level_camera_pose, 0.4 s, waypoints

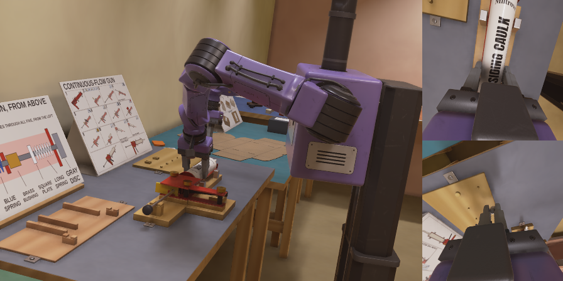R 26 428 1944, -4 98 -18, 92 -3 -39, 12. L 6 440 1582, 12 91 40, 96 0 -29, 48. Base. Camera 492, 2 21 98, 99 -12 0
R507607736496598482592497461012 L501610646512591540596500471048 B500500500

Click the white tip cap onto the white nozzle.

R513607724481578440594497466000 L501610646511591540596500472044
